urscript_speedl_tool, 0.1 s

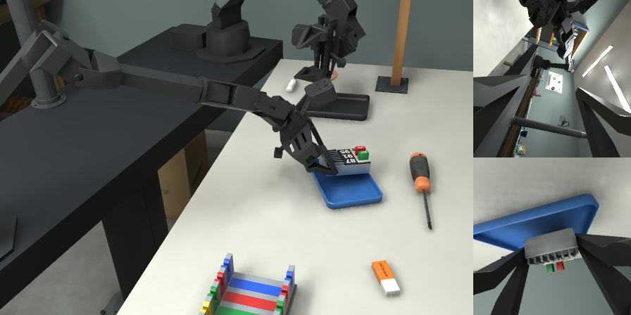R 146 539 791, 70 71 5, -12 4 99, 54. L 109 419 1007, -71 -2 -70, 7 -100 -4, 66. Camera 581, -3 55 84, 100 6 0

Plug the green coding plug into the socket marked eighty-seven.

speedl(in_tool([0.004, 0.001, 0.003, 0.00, 0.00, 0.00]), a=5) # right
rq_move(63) # right
speedl(in_tool([0.000, 0.000, 0.000, 0.00, 0.00, 0.00]), a=5) # left
rq_move(0) # left
